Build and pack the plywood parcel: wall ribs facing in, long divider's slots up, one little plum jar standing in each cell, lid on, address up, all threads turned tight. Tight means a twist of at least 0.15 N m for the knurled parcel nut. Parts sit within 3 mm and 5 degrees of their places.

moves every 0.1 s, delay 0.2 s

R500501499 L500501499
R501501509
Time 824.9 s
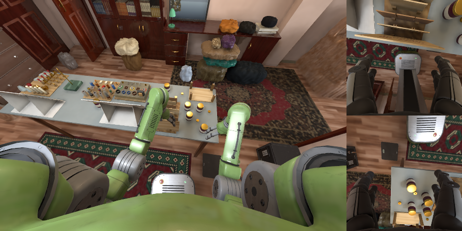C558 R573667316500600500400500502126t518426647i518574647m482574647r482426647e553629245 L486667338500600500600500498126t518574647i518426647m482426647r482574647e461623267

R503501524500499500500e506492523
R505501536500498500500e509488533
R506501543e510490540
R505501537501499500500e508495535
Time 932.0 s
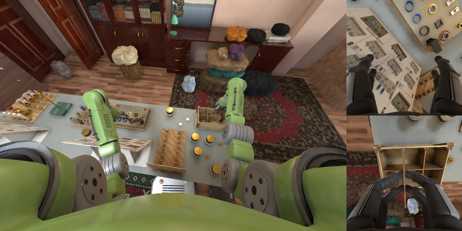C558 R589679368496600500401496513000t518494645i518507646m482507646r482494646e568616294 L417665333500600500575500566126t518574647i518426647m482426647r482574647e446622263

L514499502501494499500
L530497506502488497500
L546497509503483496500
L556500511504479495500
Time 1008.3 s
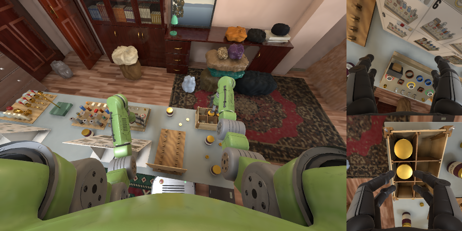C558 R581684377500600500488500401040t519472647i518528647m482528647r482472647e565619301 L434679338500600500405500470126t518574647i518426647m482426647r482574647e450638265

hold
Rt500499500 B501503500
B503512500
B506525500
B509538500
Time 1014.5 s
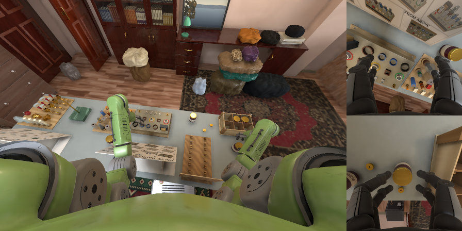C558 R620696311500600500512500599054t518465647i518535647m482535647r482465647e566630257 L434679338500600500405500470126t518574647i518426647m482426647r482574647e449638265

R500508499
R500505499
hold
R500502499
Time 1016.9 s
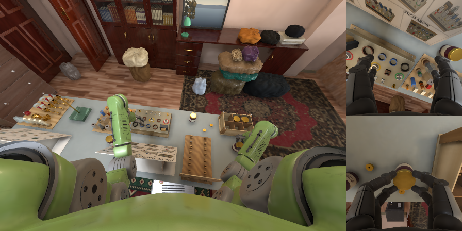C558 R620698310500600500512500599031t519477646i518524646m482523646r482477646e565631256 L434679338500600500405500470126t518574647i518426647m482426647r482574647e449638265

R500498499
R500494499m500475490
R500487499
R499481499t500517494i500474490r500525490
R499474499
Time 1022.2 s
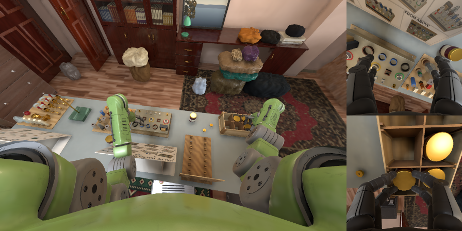C558 R644697345500600500512500599031t518477646i518524646m482523645r482477645e594615289 L434678338500600500405500470126t518574647i518426647m482426647r482574647e449637265

Ri502475489m502475490r502524490
Ri502475490m502475490r502524490
R499501499t500513496i501481493m501481493r501519493
Rt500504499i501493498m501493498r501507498
Rt500499500i500501500m500501500r500499500
Rt500499500i500501500m500501500r500499500
Rt500498500i500501500m500501500r500498500
Ri500501500m500501500
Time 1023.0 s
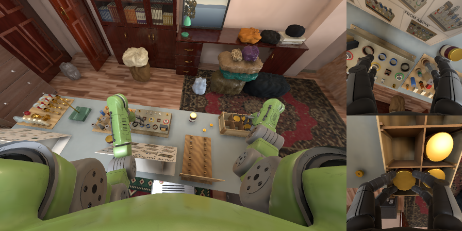C558 R644697345500600500512500599034t519475646i518525646m482524646r482476646e594615289 L434678338500600500405500470126t518574647i518426647m482426647r482574647e449637265

R499500499
R499499499r500498500
R499496499
R499489499r500497501
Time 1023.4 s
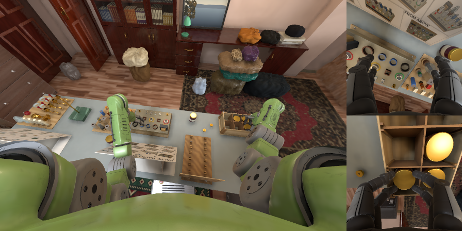C558 R644697345500600500512500599036t519474646i518526646m482525646r482476645e594615289 L434678338500600500405500470126t518574647i518426647m482426647r482574647e449637265

R499481498i500501500m500501500
R497475489t500499500i500502500m500502500
R493474478i500502501m500502501
R488481461
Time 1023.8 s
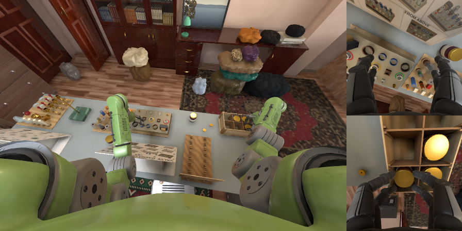C558 R644691344500600500512500599037t519473646i518526646m482526646r482473646e592615286 L434678338500600500405500470126t518574647i518426647m482426647r482574647e449637265

R485490446r500499500
R483498437t500499500e470520455
R482501434e468519455
R481504434
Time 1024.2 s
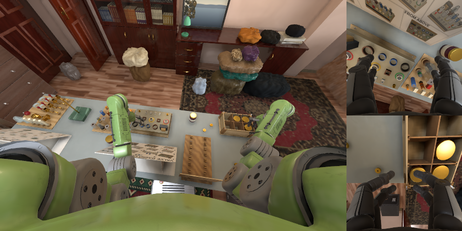C558 R640685330500600501512499599040t519473646i518528647m482528647r482473646e585620275 L434678338500600500405500470126t518574647i518426647m482426647r482574647e449637265

R481505433
R481505433
R481504434
R482503434
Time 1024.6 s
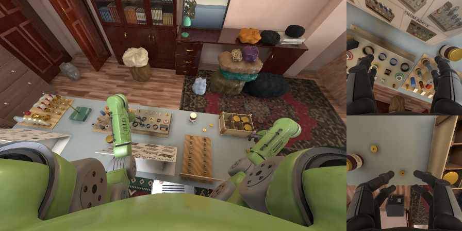C558 R633686304500600501512499599041t519472646i518528647m482528647r482472646e571628257 L434679338500600500405500470126t518574647i518426647m482426647r482574647e449638266

R482504434
R483508438
R485512446
R490518462
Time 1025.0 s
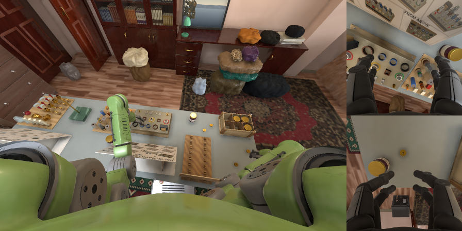C558 R625686278500600501512499599041t519472646i518528647m482528647r482472646e555629245 L434679338500600500405500470126t518574647i518426647m482426647r482574647e450638266

R494522478499500500500
R498519491
R500513497
hold
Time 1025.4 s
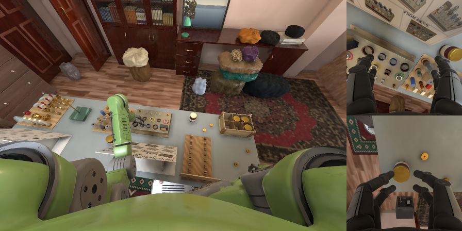C558 R621692262500600501512499599041t519472646i518528647m482528647r482472646e547631242 L434679339500600500405500470126t518574647i518426647m482426647r482574647e450638266

hold
R499501499
hold
hold
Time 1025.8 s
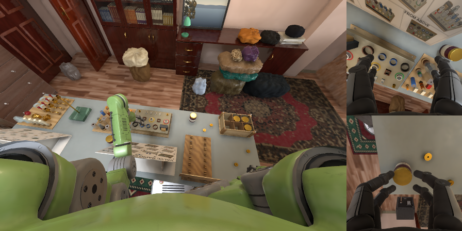C558 R621695261500600500512500599041t519472646i518528647m482528647r482472646e546632242 L434679339500600500405500470126t518574647i518426647m482426647r482574647e449638266

R500501499
hold
hold
R501502499
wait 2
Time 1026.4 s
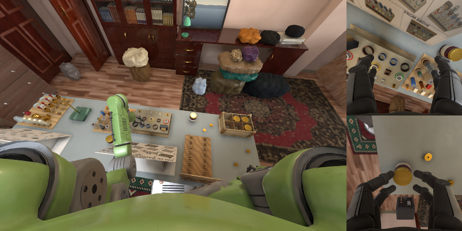C558 R621696261500600500512500599041t519472646i518528647m482528647r482472646e546632242 L434679339500600500405500470126t518574647i518426647m482426647r482574647e450638266

hold
R501505497t500494500i500506500m500507500r500494500
R502509495t500493500i500507500r500493500
R501511495
R500510498
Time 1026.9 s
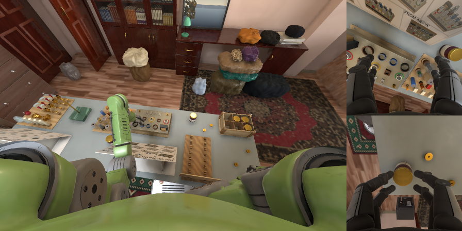C558 R621697260500600500512500599046t519469646i518531647m482531647r482470646e546632242 L434679339500600500405500470126t518574647i518426647m482426647r482574647e450638266

R500509499
R500506499
hold
hold
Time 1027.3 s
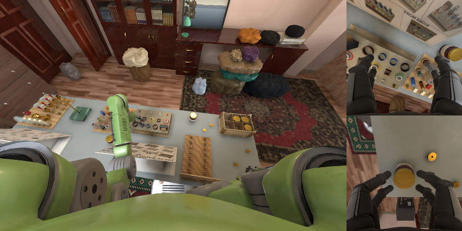C558 R621701260500600500512500599054t519465646i518535647m482534647r482466646e547633242 L434679339500600500405500470126t518574647i518426647m482426647r482574647e449638266

hold
Rt500505500i500494500m500494500r500505500
Rt500510500i500489500m500489500r500511500
Rt500511500i500488500m500488500r500512500
Rt500502500i500496499m500496499r500503500
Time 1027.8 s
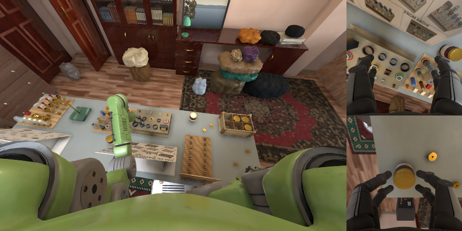C558 R621701260500600500512500599045t519470646i518530647m482530647r482470646e547633242 L434679339500600500405500470126t518574647i518426647m482426647r482574647e450638266

Rt500508498i500486496m500487496r500512497
Rt500515495i500477491m500479492r500520493
Rt500516494i500476491m500479492r500522492
Rm500482494
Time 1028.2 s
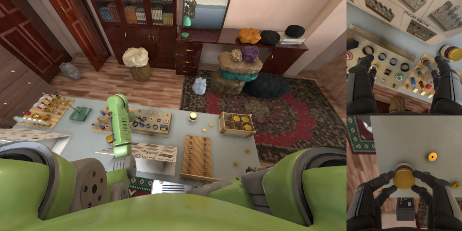C558 R621701260500600500512500599035t519474646i518525646m482522645r482476646e546633242 L434679339500600500405500470126t518574647i518426647m482426647r482574647e450638266

R500499499t499515495i500478492r500519493
R500494499
R500493499r500519493
R500496500t500510496m500484493
Rt499510497i500482494m500486495r500517494
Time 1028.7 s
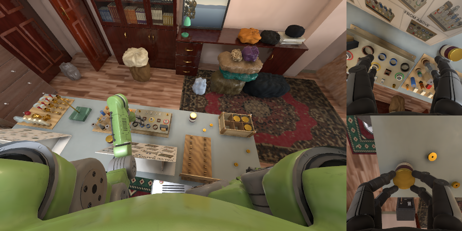C558 R621700259500600500512500599029t519478645i518523646m482519645r482478645e546633242 L434679339500600500405500470126t518574647i518426647m482426647r482574647e449638266

Rt499511497i500480493m500485494r500518493
Rt499512496i500479492m500484493r500520492
Rt499514495i500478491m500483493r500522491
Rt499513495i500479492m500484493r500521492
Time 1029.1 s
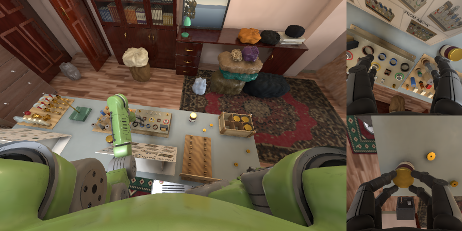C558 R621699260500600500512500599029t519477645i518522645m482517644r482478646e546633242 L434679339500600500405500470126t518574647i518426647m482426647r482574647e449638266

R499498499t499512496i500480493m500485494r500519493
R499494499m500486494e499500500
R500487499i500481493e500499500
R500480499t499510497i500484494m500489496r500516494
R500472499t499508497i500486495m500491497r500513495
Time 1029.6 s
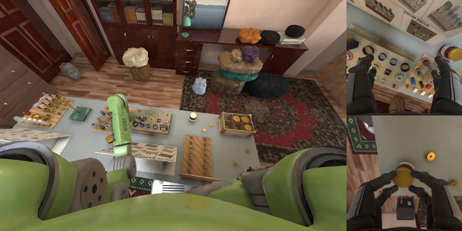C558 R621697260500600500512500599029t519477645i518522645m482517644r482478646e546633242 L434679339500600500405500470126t518574647i518426647m482426647r482574647e449638266

R500467499t499509497i500484494m500489496r500515494
R500464500t499511496i500482493m500487495r500517493
R500463502
R501466508
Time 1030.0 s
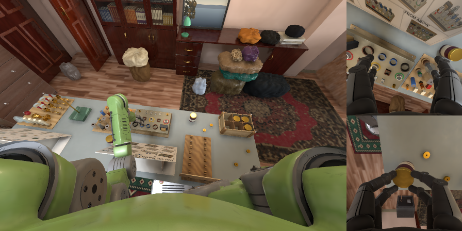C558 R621685260500600500512500599029t519477646i518522645m482517644r482478646e546629242 L434679339500600500405500470126t518574647i518426647m482426647r482574647e449638266

R501474518
R502483531
R503491543
R504496550
